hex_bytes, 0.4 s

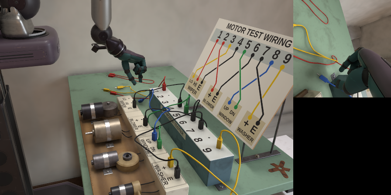R -36 388 977, 28 93 -24, 66 -1 75, 9, tips 15 30 124, 16 64 126, 6 44 74, -10 40 66, -21 39 59. Base. Camera 489, 0 43 90, 100 0 0

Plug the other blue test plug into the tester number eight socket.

85880D9478488628ABE8B800800800800800800800800800800800800800800800800800800
